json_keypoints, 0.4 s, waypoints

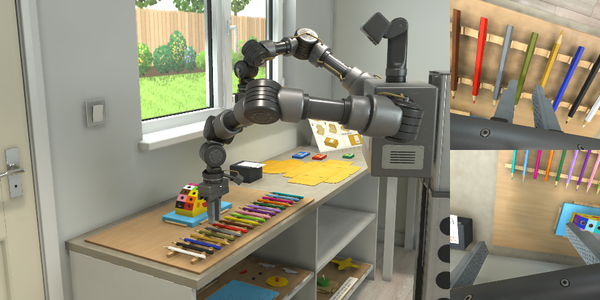R 573 -271 321, 0 0 -100, 0 100 0, 110. L 608 206 84, -1 0 -100, 35 94 0, 22. Base. Camera 284 1664 614, 19 -96 -20, -98 -19 -2
{"right": {"points": [572.7, -270.9, 441.1, 572.6, -336.0, 321.1, 572.6, -206.0, 321.1]}, "left": {"points": [609.1, 206.2, 204.4, 615.9, 225.9, 84.3, 601.1, 186.1, 84.4]}, "base": [0.0, 0.0, 0.000]}

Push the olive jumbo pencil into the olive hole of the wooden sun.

{"right": {"points": [572.4, -271.0, 441.3, 572.3, -336.0, 321.3, 572.3, -206.0, 321.3]}, "left": {"points": [612.0, 200.2, 151.7, 620.2, 219.5, 31.7, 604.1, 180.2, 31.8]}}
